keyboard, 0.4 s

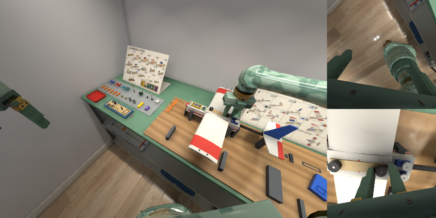R 331 417 364, 0 100 0, 98 0 -22, 27. L -379 235 165, 0 100 0, 99 0 14, 110. Base. Head -8 46. Camera 565, 0 72 69, 100 0 0

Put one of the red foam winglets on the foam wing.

R> r8
